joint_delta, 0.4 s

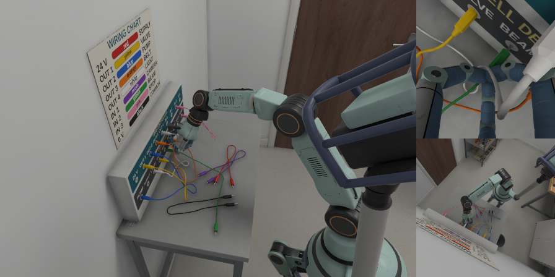R joints 12 21 76 35 58 37, 629 -7 74, 37 38 -85, 49 -86 -18, 0, tips 0 -6 134, 9 4 131, -4 7 135. Torso joints 89. Base. Camera 131 664 829, 35 -68 -64, -89 -45 -2

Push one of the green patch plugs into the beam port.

R498503496499500503500t500508494i494498496m509490491 B500500500
